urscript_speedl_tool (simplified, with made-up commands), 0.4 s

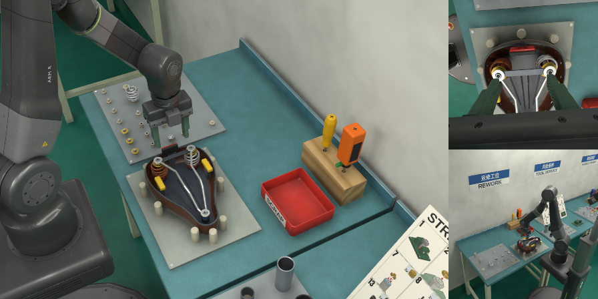R -145 844 868, 0 100 0, 88 0 47, 66. Base. Camera 1002, -1 72 70, 100 1 0

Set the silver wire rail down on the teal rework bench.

speedl(in_tool([-0.138, 0.001, 0.045, 0.00, 0.00, 0.02]), a=5)
rq_move(102)
set_base([0.000, 0.000, 0.000])
